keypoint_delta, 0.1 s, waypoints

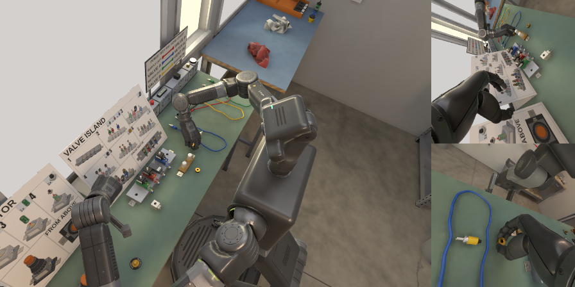R 68 1051 770, 0 100 0, 61 0 -79, 12, tips 15 34 124, 24 59 125, 6 61 125, -10 40 60, -21 41 54. L -213 847 379, -42 89 19, -41 0 -91, 50, tips 15 -15 124, 24 -79 126, 6 -79 125, -10 -40 66, -22 -39 59. Base. Camera 1065, 14 79 59, 99 -17 0

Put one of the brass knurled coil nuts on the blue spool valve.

R501460500505500491491500509t502519494i498491497m499491496r500501497l500501497 L500500500501500503498500495t500500500r500500500l500500500 B500500500
